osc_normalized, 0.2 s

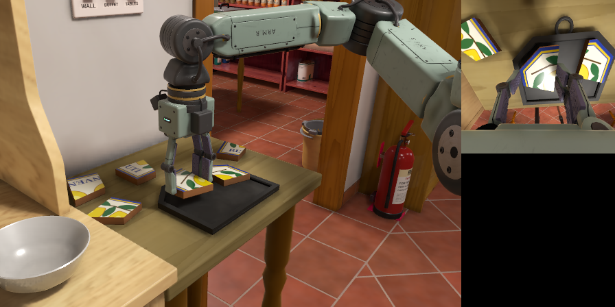R 658 127 53, 0 0 -100, -1 -100 0, 62. Base. Camera 152 592 409, 60 -69 -41, -74 -67 4

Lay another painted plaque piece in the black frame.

[0.009, 0.032, -0.001, -0.001, 0.006, -0.035, 0.12, 0.000, 0.000, 0.000]
